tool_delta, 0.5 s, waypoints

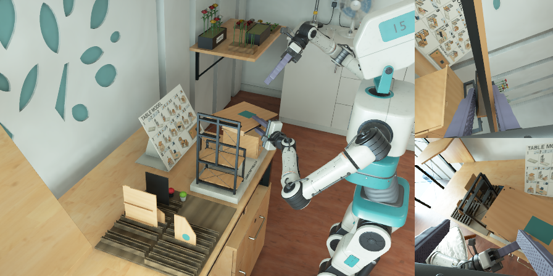R 281 745 1695, -61 66 -44, -1 55 84, 128. L 236 979 1738, -46 4 88, 16 -98 13, 30. Base. Camera 1248, 1 52 85, 100 -2 0

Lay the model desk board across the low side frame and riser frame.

R499499500500500500500 L485460541497520477470 B500500500
